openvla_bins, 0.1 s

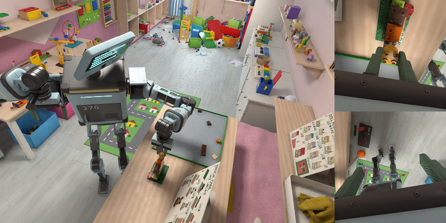R -516 28 914, -7 76 65, -98 7 -19, 110. L -32 234 1150, -8 75 66, -94 -28 21, 30. Base. Camera 1081, 8 -76 -65

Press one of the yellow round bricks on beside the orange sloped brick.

128 128 128 128 128 128 255 128 128 128 128 128 128 0 128 128 128
